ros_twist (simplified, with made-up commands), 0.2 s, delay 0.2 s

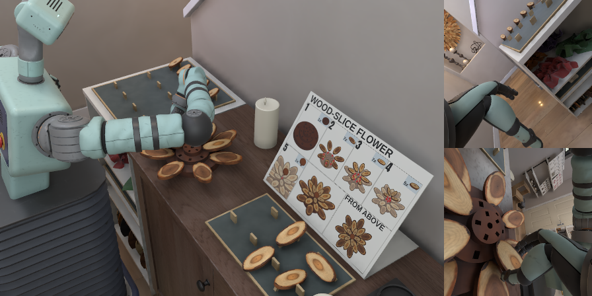R 409 -123 880, -23 26 -94, -77 -64 1, 38, tips 14 11 105, 18 61 105, 3 62 105. L 179 492 808, 0 0 -100, -100 0 0, 81, tips 13 10 103, 18 -89 104, 3 -90 105. Base. Camera -79 -1259 1816, 40 67 -62, 85 -52 -1

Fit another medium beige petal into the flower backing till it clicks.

right_twist: {linear: {x: 0.000, y: 0.000, z: 0.000}, angular: {x: 0.00, y: 0.00, z: 0.00}}
right_gripper: {position: 0.030}
right_thumb: {thumb_x: -0.011, thumb_y: -0.152, thumb_z: 0.036}
right_index: {index_x: 0.003, index_y: 0.089, index_z: 0.029}
right_middle: {middle_x: -0.001, middle_y: 0.049, middle_z: 0.020}
left_twist: {linear: {x: 0.000, y: 0.000, z: 0.000}, angular: {x: 0.00, y: 0.00, z: 0.00}}
left_gripper: {position: 0.081}
left_thumb: {thumb_x: 0.000, thumb_y: 0.000, thumb_z: 0.000}
left_index: {index_x: 0.000, index_y: 0.000, index_z: 0.000}
left_middle: {middle_x: 0.000, middle_y: 0.000, middle_z: 0.000}
cmd_vel: {linear: {x: 0.000, y: 0.000}, angular: {z: 0.00}}
